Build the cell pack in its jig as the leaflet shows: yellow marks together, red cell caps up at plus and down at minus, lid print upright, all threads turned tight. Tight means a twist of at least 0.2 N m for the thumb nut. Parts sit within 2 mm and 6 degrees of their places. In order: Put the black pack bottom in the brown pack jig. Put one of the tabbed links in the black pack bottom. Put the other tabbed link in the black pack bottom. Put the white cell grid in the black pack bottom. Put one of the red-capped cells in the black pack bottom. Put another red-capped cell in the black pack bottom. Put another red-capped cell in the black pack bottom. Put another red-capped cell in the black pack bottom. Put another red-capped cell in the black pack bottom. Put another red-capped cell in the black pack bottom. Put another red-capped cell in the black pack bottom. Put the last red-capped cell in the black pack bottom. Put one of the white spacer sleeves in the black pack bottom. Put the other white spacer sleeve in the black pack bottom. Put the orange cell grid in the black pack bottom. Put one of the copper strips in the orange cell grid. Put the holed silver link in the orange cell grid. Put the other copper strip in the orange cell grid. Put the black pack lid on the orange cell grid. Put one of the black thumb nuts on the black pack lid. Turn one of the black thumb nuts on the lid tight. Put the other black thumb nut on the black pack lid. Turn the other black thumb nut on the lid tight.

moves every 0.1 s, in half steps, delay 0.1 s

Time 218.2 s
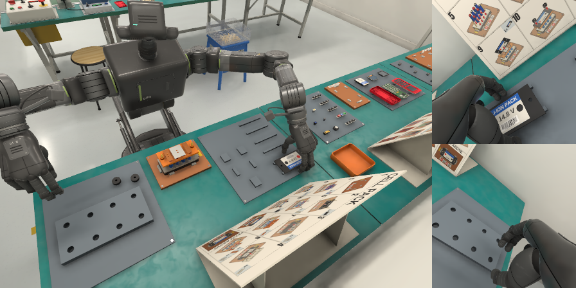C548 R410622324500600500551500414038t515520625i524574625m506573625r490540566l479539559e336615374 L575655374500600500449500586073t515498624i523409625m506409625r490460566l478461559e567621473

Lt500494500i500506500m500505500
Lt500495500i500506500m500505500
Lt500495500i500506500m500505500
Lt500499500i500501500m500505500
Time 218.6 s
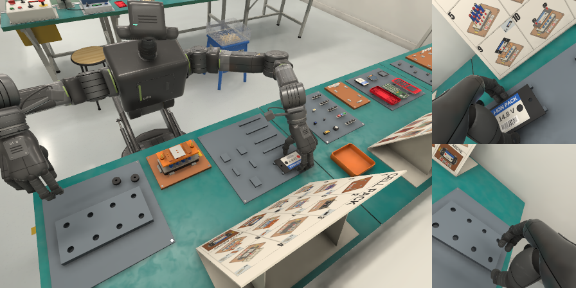C548 R410622324500600500551500414038t515520625i524574625m506573625r490540566l479539559e336615374 L575655374500600500449500586059t515491624i523418625m506416625r490460566l478461559e567621473

Lm500505500
Lt500497500i500501500m500501500
Lt500491500i500504500m500502499r500500498l501500499
Lt501487499i500506500m500504499r500500497l501500497
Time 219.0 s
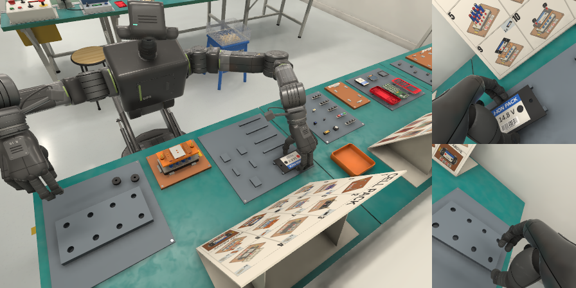C548 R410622324500600500551500414038t515520625i524574625m506573625r490540566l479539559e336615374 L575655374500600500449500586057t515490624i523419625m506418625r490460566l479461559e567621473

L501488502t501487499m500505499r500500497
L499470502i500507500m500506499r500500497l501500497e497482497
L478454502r500500497
L444450500r500500497l501499498
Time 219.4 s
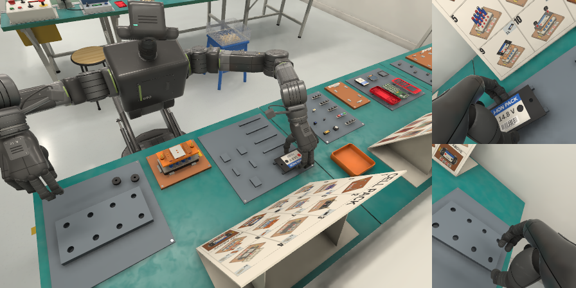C548 R410622324500600500551500414038t515520625i524574625m506573625r490540566l479539559e336615374 L574650374500600500449500586056t515489624i524419625m506418625r490460562l479461555e567618473

L413458498r500500497l500500498
L398464496
L391468496i499507499r500499497l500500498
L389470496e481468460
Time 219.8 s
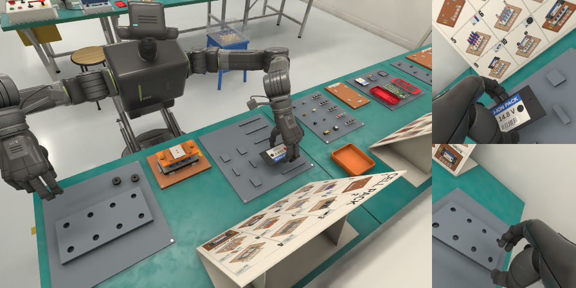C548 R410622324500600500551500414038t515520625i524574625m506573625r490540566l479539559e336615374 L557644373500600500449500586056t515489624i524419626m506418625r490460559l479461553e566615470

L389470496
L389472496r499499499l500499499
L387476497
L389478496
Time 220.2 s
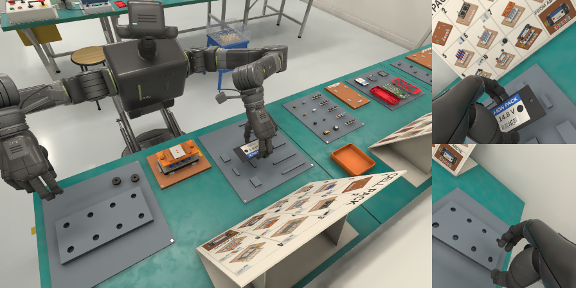C548 R409622324500600500551500414038t515520625i524574625m506573625r490540566l479539559e336615374 L532638372500600500449500586056t515489624i524419625m506419625r490459557l479460552e561608459

L389478496r500499499l500499499e460464442
L388478499
L388480499
L388482499
